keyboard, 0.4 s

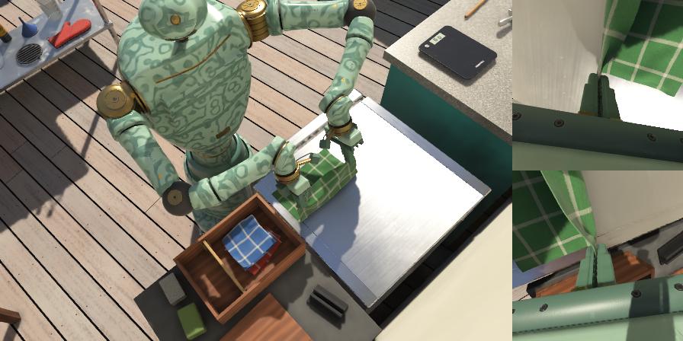R 22 1085 478, 25 92 -29, 58 -38 -72, 2. L 177 1080 620, 24 93 -30, -59 38 72, 2. Base. Camera 1177, -9 87 48, 99 10 0

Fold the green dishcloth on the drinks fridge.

R> a16 f5 w18 k4 l4 z2 L> a16 f6 w20 k4 l4 x1
